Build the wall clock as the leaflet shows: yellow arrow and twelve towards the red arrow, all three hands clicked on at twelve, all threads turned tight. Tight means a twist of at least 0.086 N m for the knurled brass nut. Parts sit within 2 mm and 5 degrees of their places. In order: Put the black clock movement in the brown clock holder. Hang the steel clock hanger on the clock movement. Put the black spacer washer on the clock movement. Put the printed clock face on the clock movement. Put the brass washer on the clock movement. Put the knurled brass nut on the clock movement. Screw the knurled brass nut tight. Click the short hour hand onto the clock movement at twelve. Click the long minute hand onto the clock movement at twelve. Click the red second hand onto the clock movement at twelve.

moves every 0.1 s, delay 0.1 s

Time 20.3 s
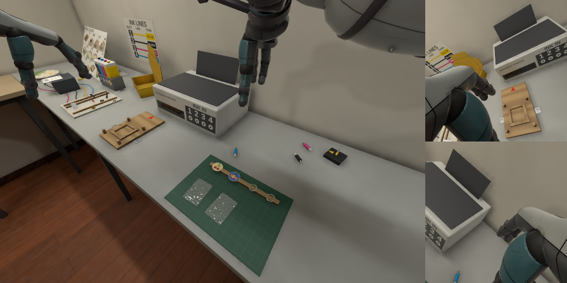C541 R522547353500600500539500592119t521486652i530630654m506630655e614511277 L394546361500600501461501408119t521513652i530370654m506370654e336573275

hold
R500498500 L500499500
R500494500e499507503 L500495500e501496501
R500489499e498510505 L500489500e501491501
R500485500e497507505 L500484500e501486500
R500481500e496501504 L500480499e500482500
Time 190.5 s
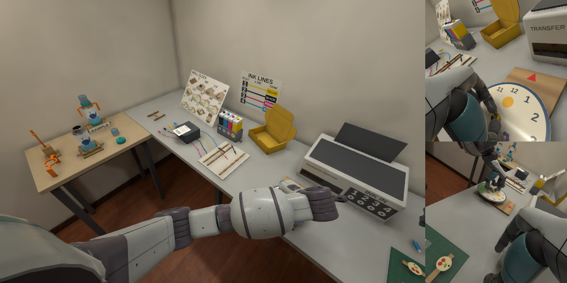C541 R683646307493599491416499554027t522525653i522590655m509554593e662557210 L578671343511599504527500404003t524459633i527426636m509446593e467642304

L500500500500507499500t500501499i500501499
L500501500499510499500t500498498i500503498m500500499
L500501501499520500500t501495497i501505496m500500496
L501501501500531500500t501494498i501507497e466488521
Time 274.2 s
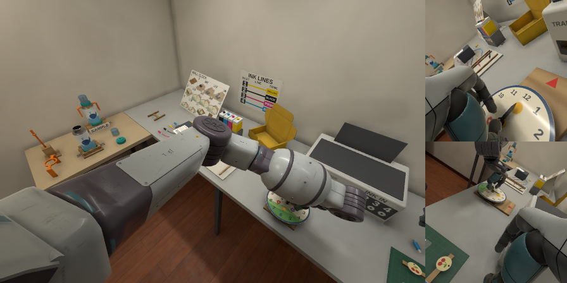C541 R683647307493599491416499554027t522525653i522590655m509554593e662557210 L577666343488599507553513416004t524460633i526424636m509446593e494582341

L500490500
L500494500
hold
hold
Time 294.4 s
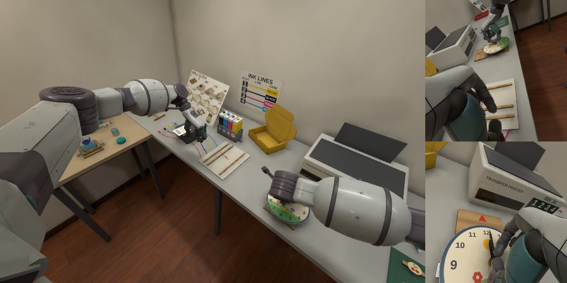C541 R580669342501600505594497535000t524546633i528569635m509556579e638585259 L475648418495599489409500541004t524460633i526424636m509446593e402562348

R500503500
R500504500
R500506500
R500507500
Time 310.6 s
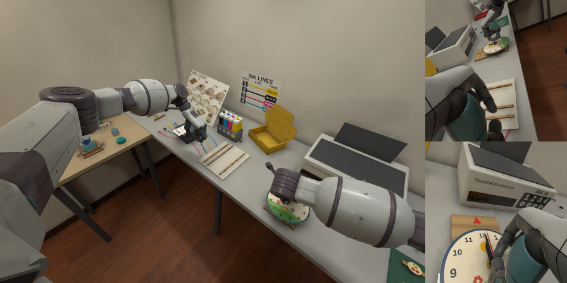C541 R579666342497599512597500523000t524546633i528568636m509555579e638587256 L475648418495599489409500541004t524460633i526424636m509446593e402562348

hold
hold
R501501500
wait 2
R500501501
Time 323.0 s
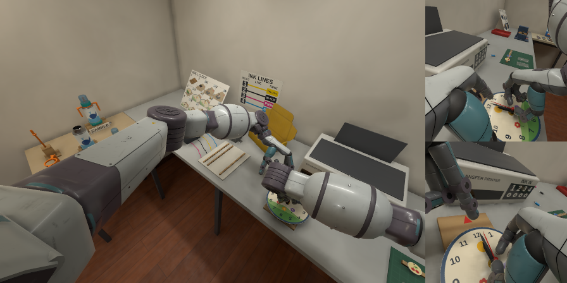C541 R579668342501599511600499499003t524541633i527575635m509555592e633592261 L570652366486575435402500520075t521507653i521377655m509446593e462579351

L527515481495497501500
L522515483496498501500e519519489
L517514486496499500500
L509510491
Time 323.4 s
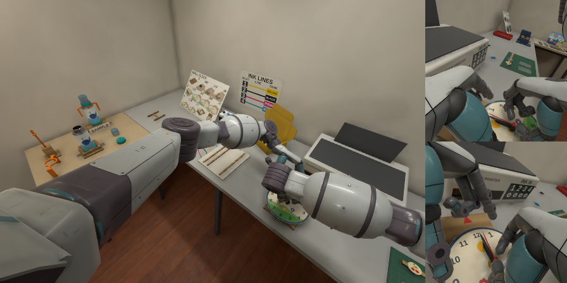C541 R579668342501599511600499499003t524541633i527575635m509555592e633592261 L581659357487569428401500517075t521507653i521377655m509446593e474588346

hold
hold
hold
L500501499
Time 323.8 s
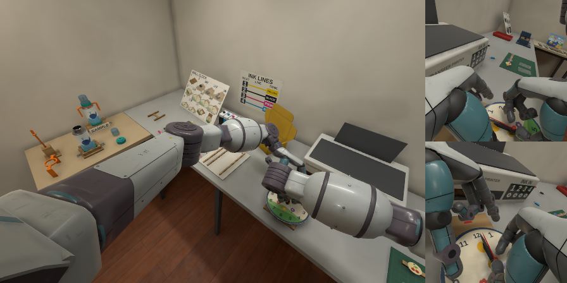C541 R579667342501599511600499499003t524541633i527575635m509555592e633592261 L582660356488568428401500517075t521507653i521377655m509446593e475589345

hold
L501500499
L501500499
hold
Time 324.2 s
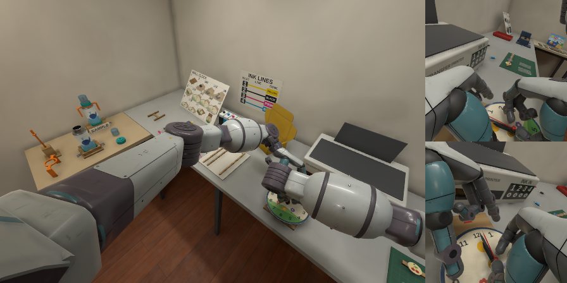C541 R579668342501599511600499499003t524541633i527575635m509555592e633592261 L582660356488568428401500517075t521507653i521377655m509446593e475589345

hold
hold
hold
hold
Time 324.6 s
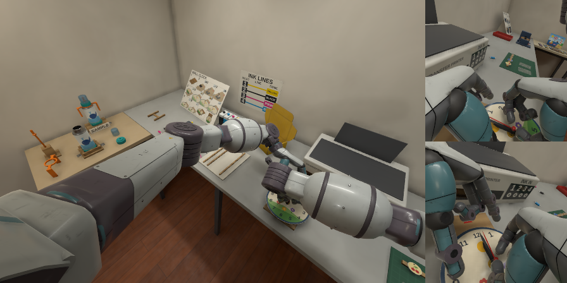C541 R579668342501599511600499499003t524541633i527575635m509555592e633592261 L582660356488568428401500517075t521507653i521377655m509446593e475589345

hold
hold
hold
hold
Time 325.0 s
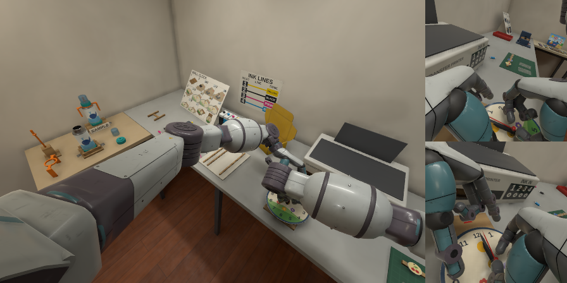C541 R579668342501599511600499499003t524541633i527575635m509555592e633592261 L582660356488568428401500517075t521507653i521377655m509446593e475589345

hold
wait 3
L499504495
L498508490
L498511488
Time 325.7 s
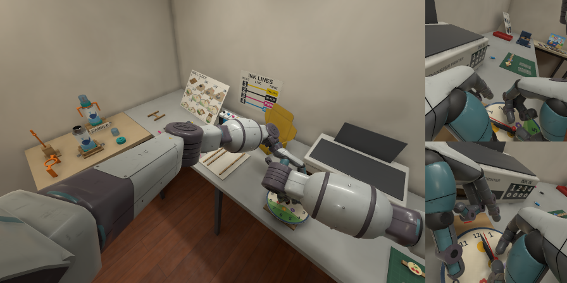C541 R579668342501599511600499499003t524541633i527575635m509555592e633592261 L582660355488568428401500517075t521507653i521377655m509446593e475589345

L498511489500499500500
L498510489
L497511489
L499509493
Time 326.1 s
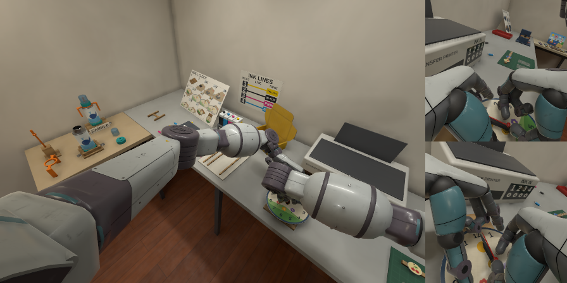C541 R579668342501599511600499499003t524541633i527575635m509555592e633592261 L581665350488568428401500516075t521507653i521377655m509446593e471592345

L500508497
L501505500
L500505500
L500504500
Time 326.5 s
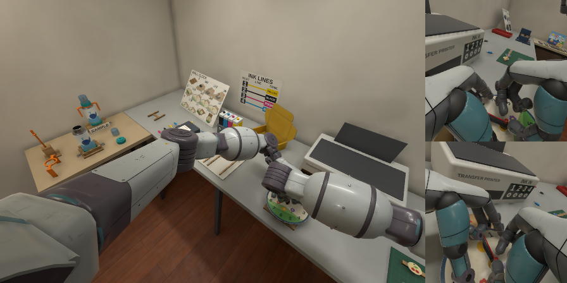C541 R579667342501599511600499499003t524541633i527575635m509555592e633592261 L581668348488568428401500516075t521507653i521377655m509446593e471594344

L500503500
L500502500500502500500
L500502500500503500500
L501502500500503500500
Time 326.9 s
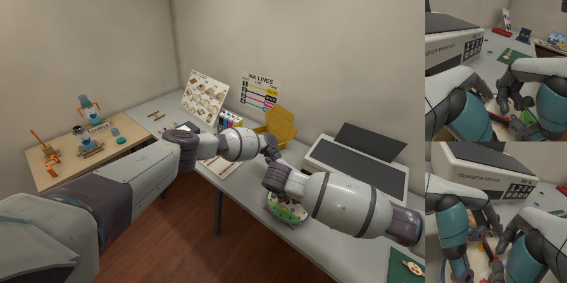C541 R579668342501599511600499499003t524541633i527575635m509555592e633592261 L581669349488568428401500517075t523507653i521376655m509446593e472595344

L501501500500503500500t498500500
L501501499500503500500t497500500
hold
L500501500500502500500t496499499
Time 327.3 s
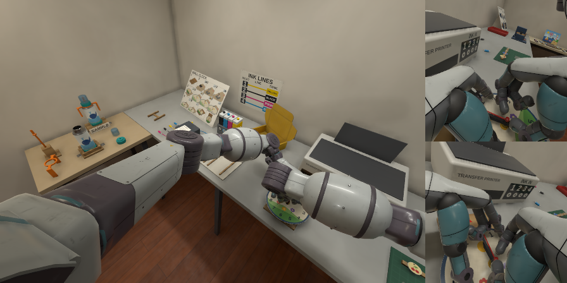C541 R579668342501599511600499499003t524541633i527575635m509555592e633592261 L581669348485568428402500521076t523508653i522376655m509446593e476595343

hold
hold
Lt496499500i500501500
Lt495499500
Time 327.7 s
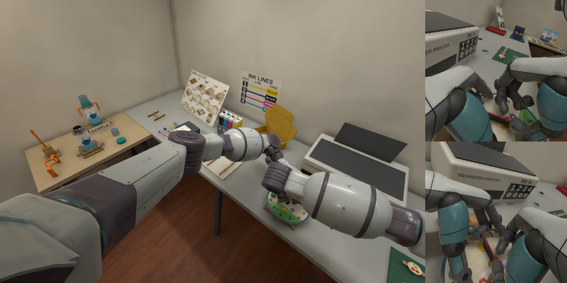C541 R579668342501599511600499499003t524541633i527575635m509555592e633592261 L581669348483568428403500522076t523508653i522376654m509446593e477595342

Rt500501500i500499500 Lt495498501
Rt500505500i501496500 L500502501
L500504501
Ri501495500 Li499501501
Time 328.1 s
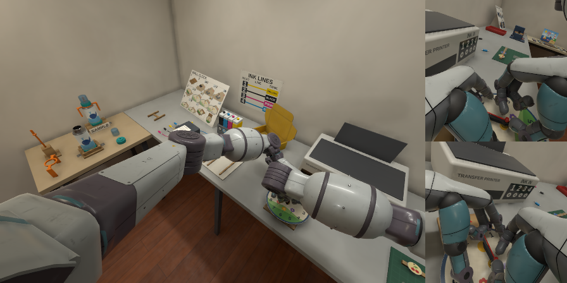C541 R579668342501599511600499499001t524543633i527574635m509555592e633592261 L582669348483568428403500522076t522508653i522377654m509446593e477595342

Rt500503500i500496500 L499505500
Ri500496500 L499506500t494499499
R500500501t500503500i500496500 Li498501500
Rt500499500i500499500 Lt493499499
